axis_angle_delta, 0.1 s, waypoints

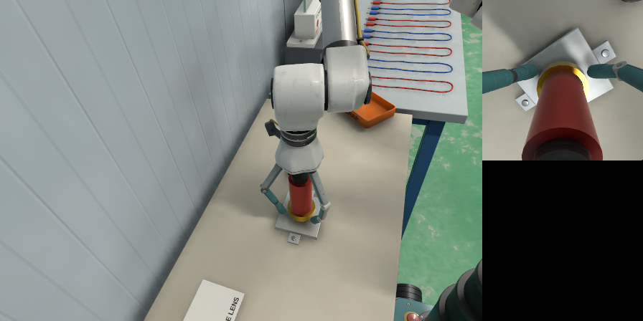R 400 -37 34, 0 0 -100, -92 -38 0, 63, tips 0 -38 200, 33 20 199, -33 18 199. Camera 308 371 614, 32 -63 -71, -94 -31 -15

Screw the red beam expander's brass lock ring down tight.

position: 0.0 0.1 0.0; rotation: 0.00 0.00 1.00 48.8; thumb: 0.0 0.0 0.0; index: -0.1 0.0 0.0; middle: 0.0 0.0 0.0
